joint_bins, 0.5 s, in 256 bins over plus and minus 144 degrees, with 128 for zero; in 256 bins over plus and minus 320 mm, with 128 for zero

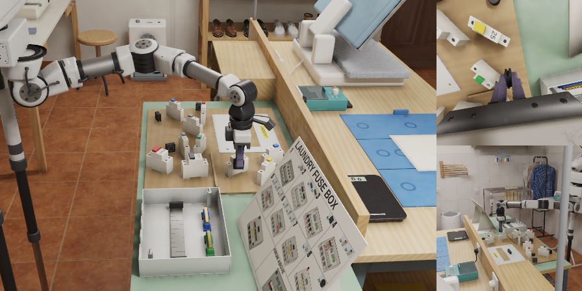R joints -19 101 100 67 76 84 -44, 864 -155 90, 2 -1 -100, -4 -100 0, 12. Torso joints 652. Base. Camera 641 -1419 881, 11 86 -50, 99 -10 4

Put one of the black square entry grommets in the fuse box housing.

128 132 124 140 127 128 131 0 128 128 128 128
